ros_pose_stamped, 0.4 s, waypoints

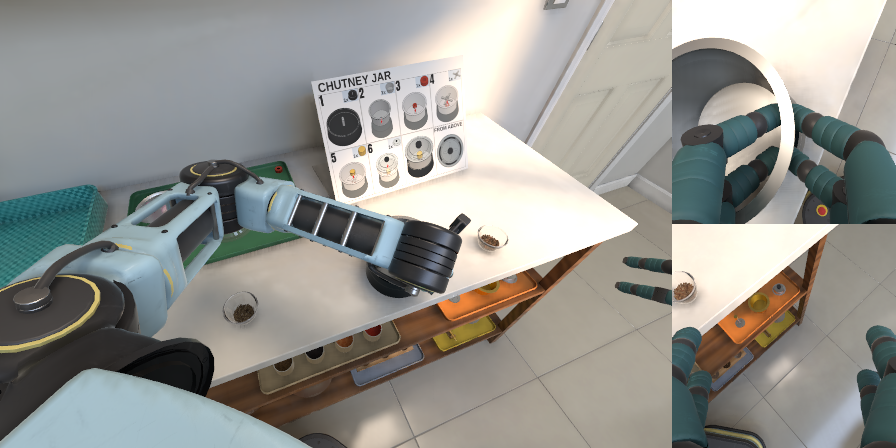R 539 -251 190, 63 11 -77, 17 -99 0, 112, tips 19 -66 131, 19 66 131, -19 66 131, -19 -66 131. L 463 72 88, 56 4 -83, -24 -95 -21, 0, tips 18 6 129, 19 -6 129, -19 -7 130, -19 5 130. Base. Head 32 48. Camera 120 41 545, 56 36 -74, 54 -84 0
right_pose: {position: {x: 0.5386, y: -0.2513, z: 0.1904}, orientation: {x: -0.936, y: -0.080, z: -0.340, w: 0.029}}
right_gripper: {position: 0.1117}
right_thumb: {thumb_x: 0.0186, thumb_y: -0.0659, thumb_z: 0.1311}
right_index: {index_x: 0.0186, index_y: 0.0658, index_z: 0.1312}
right_middle: {middle_x: -0.0186, middle_y: 0.0658, middle_z: 0.1312}
right_ring: {ring_x: -0.0186, ring_y: -0.0658, ring_z: 0.1312}
left_pose: {position: {x: 0.4631, y: 0.0720, z: 0.0879}, orientation: {x: -0.945, y: 0.145, z: -0.286, w: 0.066}}
left_gripper: {position: 0.0000}
left_thumb: {thumb_x: 0.0185, thumb_y: 0.0063, thumb_z: 0.1292}
left_index: {index_x: 0.0186, index_y: -0.0059, index_z: 0.1291}
left_middle: {middle_x: -0.0186, middle_y: -0.0072, middle_z: 0.1298}
left_ring: {ring_x: -0.0186, ring_y: 0.0051, ring_z: 0.1296}
base: {forward: 0.0000, left: 0.0000, turn_left: 0.000}
head: {pan: 0.566, tilt: 0.838}

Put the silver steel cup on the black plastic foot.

right_pose: {position: {x: 0.5385, y: -0.2514, z: 0.1905}, orientation: {x: -0.936, y: -0.080, z: -0.340, w: 0.029}}
right_thumb: {thumb_x: 0.0186, thumb_y: -0.0658, thumb_z: 0.1312}
right_index: {index_x: 0.0186, index_y: 0.0657, index_z: 0.1312}
right_middle: {middle_x: -0.0186, middle_y: 0.0657, middle_z: 0.1312}
right_ring: {ring_x: -0.0186, ring_y: -0.0657, ring_z: 0.1312}
left_pose: {position: {x: 0.4627, y: 0.0717, z: 0.0713}, orientation: {x: -0.945, y: 0.145, z: -0.287, w: 0.067}}
left_thumb: {thumb_x: 0.0185, thumb_y: 0.0049, thumb_z: 0.1282}
left_index: {index_x: 0.0186, index_y: -0.0025, index_z: 0.1271}
left_middle: {middle_x: -0.0186, middle_y: -0.0028, middle_z: 0.1273}
left_ring: {ring_x: -0.0186, ring_y: 0.0020, ring_z: 0.1276}
base: {forward: 0.0000, left: 0.0002, turn_left: 0.000}
head: {pan: 0.563, tilt: 0.836}
